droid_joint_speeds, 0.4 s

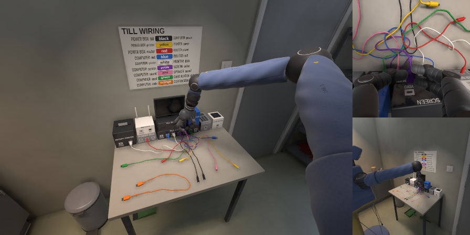R joints 109 43 -122 94 -58 11 51, 875 -305 908, 16 15 -98, 0 99 15, 9, tips 0 -19 159, 15 8 161, -15 17 160. Torso joints 663. Base. Head -17 32. Camera 143 -33 1500, 81 -24 -54, -29 -96 0

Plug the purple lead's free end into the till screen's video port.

[-0.01, -0.02, 0.00, -0.02, 0.00, -0.01, 0.00, 1.00, 0.000, 0.000, 0.000, 0.000, 0.000, 0.000, 0.000, 0.000, 0.000, 0.000, 0.000, 0.000, 0.000, 0.00, 0.00]
